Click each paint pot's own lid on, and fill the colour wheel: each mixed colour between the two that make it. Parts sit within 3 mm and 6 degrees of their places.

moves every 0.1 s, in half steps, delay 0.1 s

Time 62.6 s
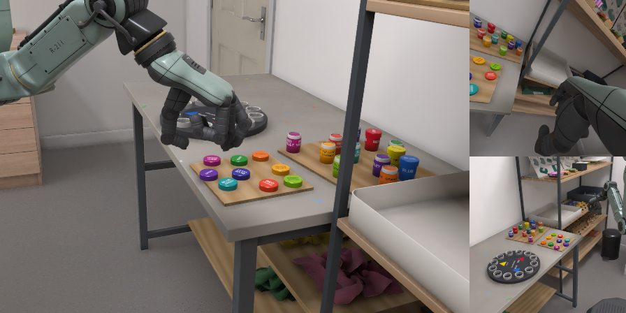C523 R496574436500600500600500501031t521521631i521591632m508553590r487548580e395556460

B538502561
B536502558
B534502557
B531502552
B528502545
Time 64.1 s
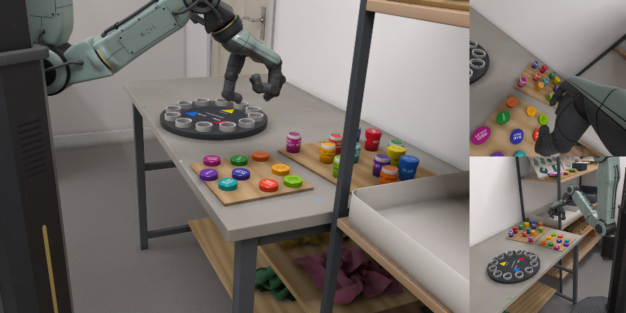C523 R512574495500600500594500535031t521521631i521591632m508553590r487548580e409556484

R510536486500512500500 B500500500
R520574468500526500500
R521588462500530500500
R523586462500530500500
R523586464500530500500
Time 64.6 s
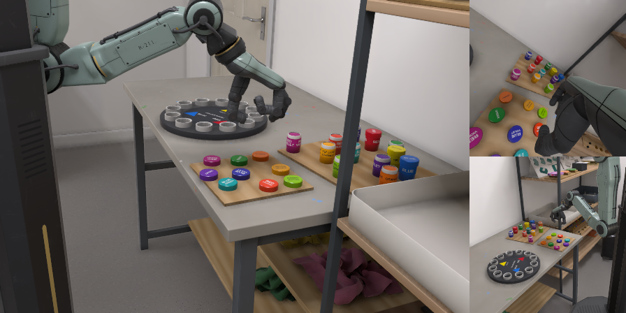C523 R516589489499600500598501518031t521521631i521591632m508553590r487548580e405555484

R521586464499532498500
R521586464499532498500
R520580468498528500500
R513550480498516500500
R504518493499506498500
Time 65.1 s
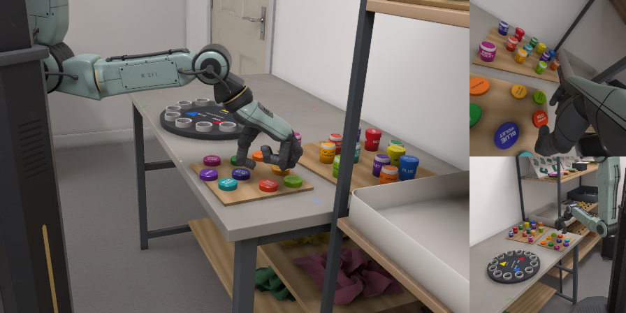C523 R522612480499600500600501491031t521521631i521591632m508553590r487548580e406556484

hold
hold
R500514502
R501528502
R501526502
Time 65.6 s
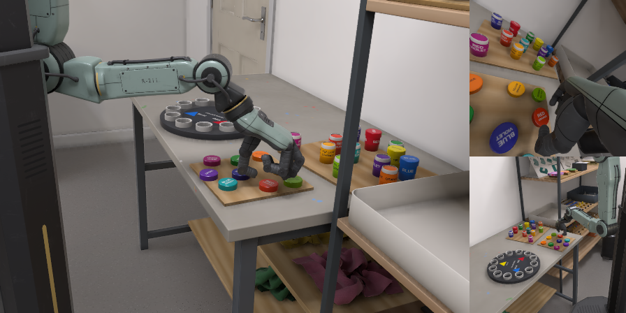C523 R522615480500600500599500489031t521521631i521591632m508553590r487548580e406556484

R500518502
R500508500
hold
hold
hold
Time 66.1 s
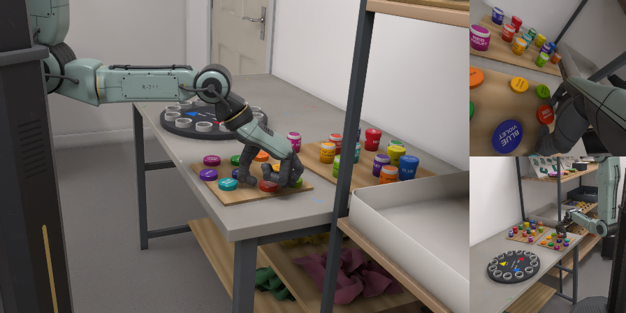C523 R522618480500600500599500490031t521521631i521591632m508553590r487548580e406556484

Rt501504497i501497498
Rt501505497i501495498
Rt501504498
Ri500495500
Rt500503500i500495500
Rt500504500i501495500
